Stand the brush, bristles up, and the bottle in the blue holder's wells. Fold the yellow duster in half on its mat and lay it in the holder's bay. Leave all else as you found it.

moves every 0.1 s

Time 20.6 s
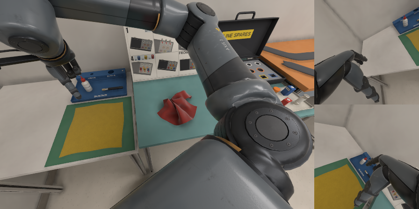C551 R437568325501600500444501583071t517487622i529605624m506544575r487540567e531532342 L357566245500600500555500417096t517513622i529394623m506393625r487460567e399586176 E466552

hold
hold
E508500
E532499
E564497
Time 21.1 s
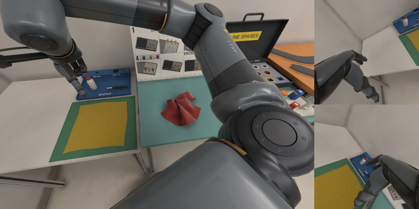C551 R444568330501600500451501587071t517487622i529605624m506544575r487540567e539532340 L358566256500600500549500413096t517513622i529394623m506393625r487460567e395586184 E470552

E594495
E608494
E603494
E579495
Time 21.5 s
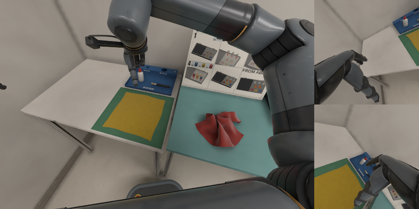C550 R490568346501600500493501600071t517487622i529605624m506544575r487540567e581532315 L382566316500600500507500400096t517513622i529394623m506393625r487460567e384586235 E496550

hold
hold
hold
hold
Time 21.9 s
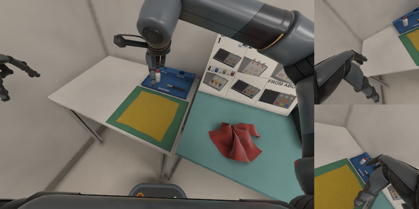C549 R503568347501600499504501600071t517487622i529605624m506544575r487540567e589533306 L391566329500600500496500400096t517513622i529394623m506393625r487460567e385586249 E502550

hold
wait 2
R503504504500501499500t500504501i499491501 L504500505500502500500t500496501i500504501m500504500e496493497
R506510510499503497500t500510502i499485502 L510500511500504500500t500495501m500505500e492483494
R511518518499506495500t500510501i499485501 L517499520499507501500i500505501m500505500e489473497
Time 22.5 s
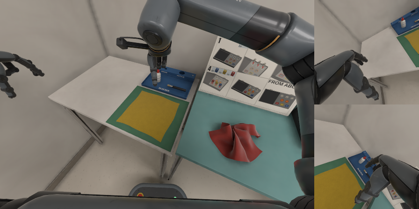C549 R505571350504600499507501600058t517494623i528593625m506544575r487540567e589533307 L394566333500600500492500400095t517509623i529398625m506397625r487460567e383583247 E502550

R516524524499508493500t500512500i499487500 L524500529499510501500t500496501i500502500m500501500e490470506
R519529529499510492500t500512500i499489500 L529500535499512500500t500492502i500503501m500502501r500500499
R520531531499511491500t500513500i499489500 L531500537500513500500t500498501i500501500m500502500
R520532532499510490500t500514500i499488500 L531500537500514500500t500497500i500502500
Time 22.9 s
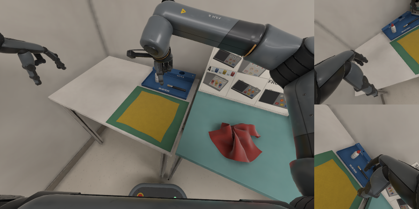C549 R514585363516599495522501598035t517509624i526578625m506544575r487540567e585536308 L407567348499600497473497404087t517504624i528401625m506400625r487460566e380570254 E502550

R520532532499510490500t500511500i500495500 L531500537500514499500t500493501i500503501m500503500r500499498e504484534
R520532531499511491500t500509500i500495500 L531499537501514499500t500488501i500505501m500505500r500500497e509492539
R520532531499511491500t500498500i500496499 L532499538502514499500t500504499i500499499m500501500r500500501
R521532532500510490500t501507499i499486497m500500498r500500498 L533499538502514499500m500498500
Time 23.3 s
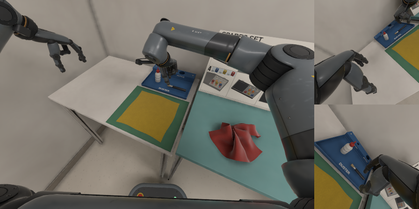C549 R523598377529595489538499593024t517517624i526570625m506544575r487540567e577541312 L421567364499600497453497412080t517499625i528404625m506403625r487460565e383564270 E502550

R520532532501510490500t500502500i500499500m500500499r500499500 L533500537502514499500
R519532531500510491500t499501500r500500501 L531500535502513499500m500499500
R518531528500509492500t499501500m500500501r500500501 L527500531502511499500
R514528523501507493500 L520500523502508499500
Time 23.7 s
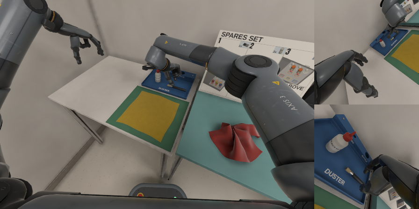C550 R532612389540590483551494586020t517520623i526570625m506544575r487540567e564548314 L433567378500600498438499421087t517505624i528401624m506401625r487460567e392563287 E502550

R510524517501505494500i500501500 L513500514502506499500
R505517509 L507500506
R501510504501501499500
R500504502 L501499499
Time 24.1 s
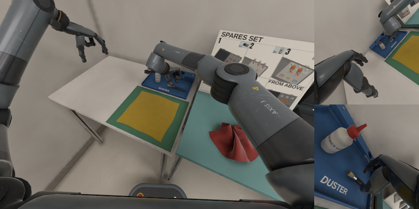C549 R534619393543588482554491584019t517522623i526571625m506544575r487540567e555553314 L436567381500600500435500424088t517505624i528401624m506401625r487460567e395563291 E502550

hold
R500500500
hold
hold
R500502499
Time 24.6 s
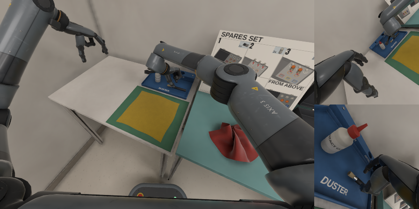C549 R534619393543588482554491584019t517522623i526571625m506544575r487540567e555553314 L436567381500600500435500424088t517505624i528401624m506401625r487460567e395563291 E502550

R501504498
R501505498
R501505499
R500505499
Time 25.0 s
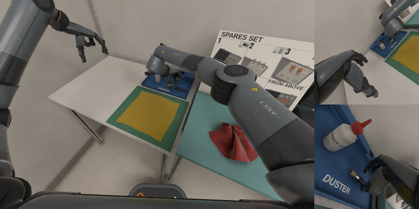C549 R534621393543588482554491584019t517522623i526571625m506544575r487540567e556554314 L436567381500600500435500424088t517505624i528401624m506401625r487460567e395563291 E502550

R500505500
R500505500
R500505500
R500505500
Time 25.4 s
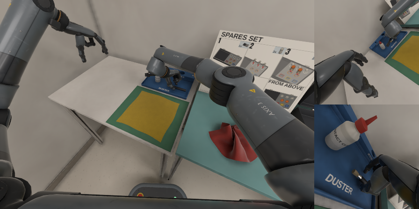C549 R534624393543588482554491584019t517522623i526571625m506544575r487540567e555556314 L436567381500600500435500424088t517505624i528401624m506401625r487460567e395563291 E502550

R500505500
R500500500
hold
R501500500
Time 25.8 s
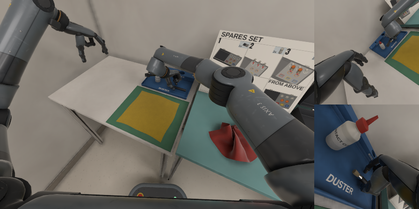C549 R534624393543588482554491584019t516522623i526571625m506544575r487540567e555556314 L436567381500600500435500424088t517505624i528401624m506401625r487460567e395563291 E502550

hold
Rt501500501
hold
Rt501501500i500498500
Rt500505500i499496500
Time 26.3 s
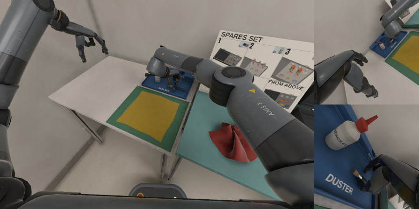C549 R534624393543588482554491584018t517522624i526570625m506544575r487540567e555556314 L436567381500600500435500424088t517505624i528401624m506401625r487460567e395563291 E502550

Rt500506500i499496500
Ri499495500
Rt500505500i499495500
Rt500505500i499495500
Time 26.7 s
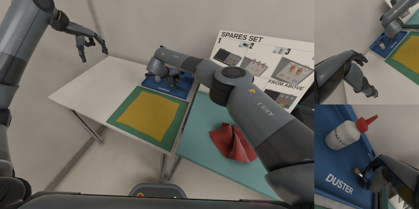C549 R534624393543588482554491584009t516529624i525564625m506544575r487540567e555556314 L436567381500600500435500424088t517505624i528401624m506401625r487460567e395563291 E502550

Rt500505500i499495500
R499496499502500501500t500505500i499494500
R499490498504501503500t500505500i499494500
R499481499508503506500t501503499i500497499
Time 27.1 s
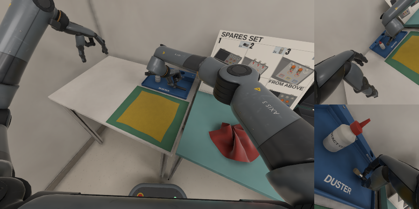C550 R534621392540591486555489583003t516533624i525560626m506544575r487540567e558554314 L436567381500600500435500424088t517505624i528401624m506401625r487460567e395563291 E502550

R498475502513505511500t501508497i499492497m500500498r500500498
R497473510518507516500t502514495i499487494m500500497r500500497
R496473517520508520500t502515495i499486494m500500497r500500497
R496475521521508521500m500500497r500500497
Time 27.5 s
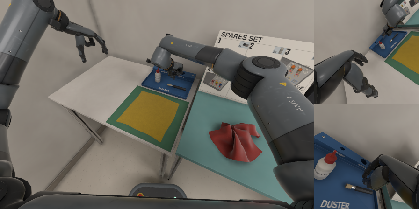C549 R531609399515598510567483572000t517542621i524551622m506544572r487540564e569549314 L436567381500600500435500424088t517505624i528401624m506401625r487460567e395563291 E502550

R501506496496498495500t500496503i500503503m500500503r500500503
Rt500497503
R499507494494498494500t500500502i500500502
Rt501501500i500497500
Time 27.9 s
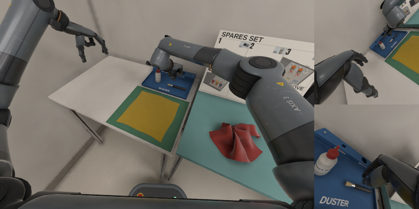C550 R532612396523597503564483575000t517540624i524554625m506544575r487540567e568549314 L436567381500600500435500424088t517505624i528401624m506401625r487460567e395563291 E502550

Rt501508497i499492497m500500499r500500499
Rt501510496i499491496m500500497r500500498
R500502499498499499500t500502499i500499499m500500498
R501505499496498497500t500488501i501512501m500500501r500500501
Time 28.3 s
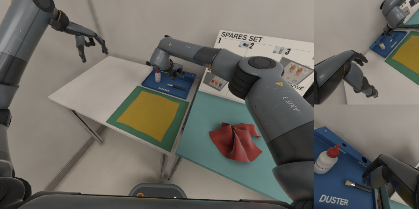C549 R532613396525597501562484576000t516541623i524553624m506544573r487540565e567549314 L436567381500600500435500424088t517505624i528401624m506401625r487460567e395563291 E502550

R503507498494497494500t501481501i502518501
R503509497492496492500t501482500i502517500
R503511498490496492500
R503513498490496492500t500496500
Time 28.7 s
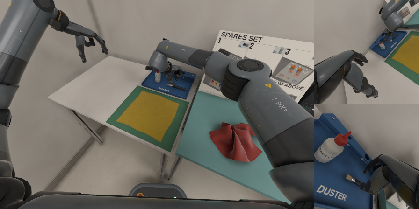C549 R534617395536593490556487582019t517522623i526571625m506544575r487540567e562551314 L436567381500600500435500424088t517505624i528401624m506401625r487460567e395563291 E502550

R502513498491496493500
R502511499493497494500
R502507499496498496500
R501504500498499498500
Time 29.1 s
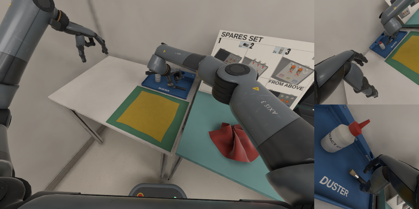C549 R535621394543589483552491585020t517522624i526571624m506544575r487540567e556554314 L436567381500600500435500424088t517505624i528401624m506401625r487460567e395563291 E502550

hold
hold
R500500500500500500500
R499501500
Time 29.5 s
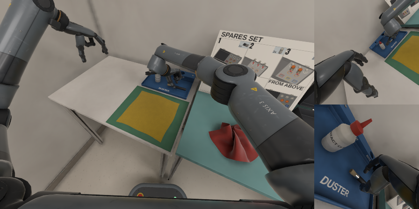C549 R535621394544588483552491585020t517522624i526571624m506544575r487540567e555554314 L436567381500600500435500424088t517505624i528401624m506401625r487460567e395563291 E502550

R498502501
R498503501500499500500
R499504501
R499504500
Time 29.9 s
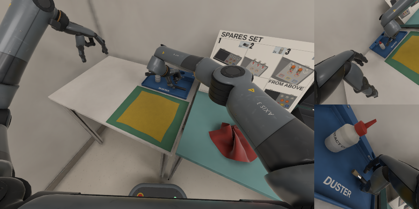C549 R534623395544588483551491585020t517522624i526571624m506544575r487540567e554555314 L436567381500600500435500424088t517505624i528401624m506401625r487460567e395563291 E502550

R500503500
R500503500
R500504500
R501505499
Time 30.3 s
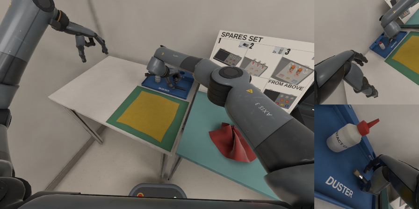C549 R534624395544588483551491585019t516522624i526571624m506544575r487540567e553556314 L436567381500600500435500424088t517505624i528401624m506401625r487460567e395563291 E502550

R501500500t501499500
hold
hold
hold
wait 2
